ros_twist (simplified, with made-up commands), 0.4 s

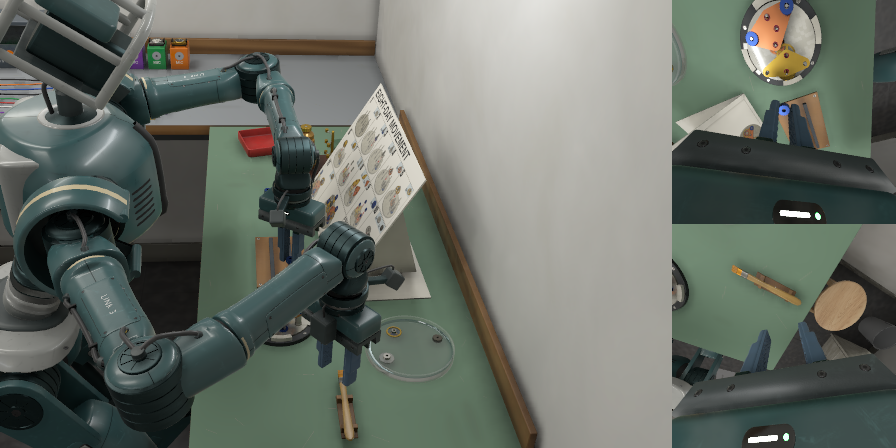R 400 -369 142, 0 0 -100, 56 -83 0, 40. L 380 -29 100, 0 0 -100, -78 62 1, 15. Base. Camera 201 -1179 935, 18 82 -55, 98 -19 5

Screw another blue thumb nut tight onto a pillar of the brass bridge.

right_twist: {linear: {x: 0.000, y: 0.000, z: 0.000}, angular: {x: 0.00, y: 0.00, z: 0.00}}
right_gripper: {position: 0.040}
left_twist: {linear: {x: 0.011, y: -0.108, z: -0.060}, angular: {x: 0.00, y: 0.00, z: 0.46}}
left_gripper: {position: 0.007}
cmd_vel: {linear: {x: 0.000, y: 0.000}, angular: {z: 0.000}}
